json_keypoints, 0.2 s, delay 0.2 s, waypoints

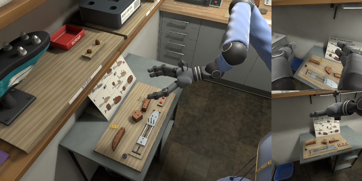R 753 47 473, 88 35 -32, 34 -94 -8, 132, tips 0 -78 177, 15 76 178, -15 76 178. Base. Camera 536 659 1150, 29 -60 -74, -91 -41 -3
{"arm": {"points": [647.2, 4.8, 511.0, 726.7, 118.3, 479.2, 779.1, -24.2, 466.7], "thumb": [0.0, -78.5, 177.0], "index": [15.2, 76.3, 178.5], "middle": [-15.2, 76.3, 178.5]}, "base": [0.0, 0.0, 0.000]}

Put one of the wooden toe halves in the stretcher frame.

{"arm": {"points": [681.2, 28.6, 478.1, 768.7, 123.9, 438.8, 789.4, 7.1, 399.9], "thumb": [0.0, -67.1, 177.0], "index": [15.2, 58.1, 178.4], "middle": [-15.2, 58.1, 178.4]}, "base": [0.3, -0.1, 0.000]}
